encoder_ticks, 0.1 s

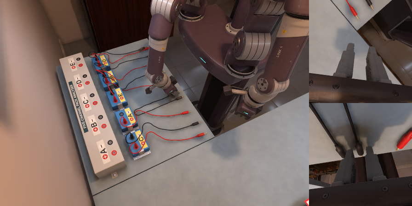R joints -37 60 12 98 -151 -41 9, 247 40 27, -53 0 -85, 0 -100 0, 22. L joints 62 -9 37 134 -158 -25 -133, 178 336 199, 11 -14 -98, -77 -64 1, 25. Torso joints 799. Base. Camera 613 550 870, -24 -49 -84, -90 43 0
1631,2732,2184,3161,332,1585,2151,22,2758,1942,2464,3568,251,1765,531,25,799,0,0,2048

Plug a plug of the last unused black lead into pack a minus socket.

1640,2766,2179,3129,334,1554,2145,22,2758,1943,2465,3567,251,1765,531,25,799,0,0,2048
